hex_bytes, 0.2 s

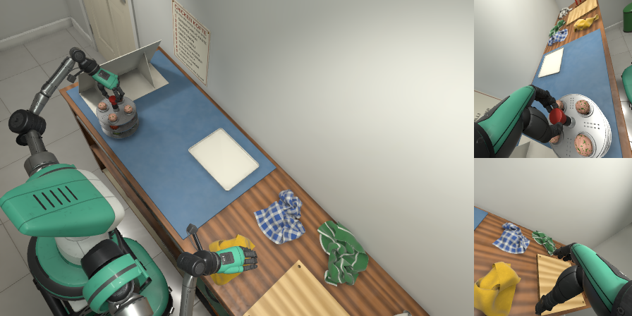R 133 1050 247, 23 97 6, 93 -24 28, 96, tips 15 -12 123, 21 106 124, 4 106 125, -13 107 122, -28 104 102. L -401 1130 944, 2 100 0, -97 2 23, 27, tips 16 -26 124, 24 -68 125, 6 -68 125, -10 -40 57, -21 -40 52. Base. Camera 1354, 11 85 51, 99 -13 0

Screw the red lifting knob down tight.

8008008008008008000008008008008008008008008008008008008008008008008008008007EC80689FDDA8008008008008008008008008008008008007F97EF7F1800800800
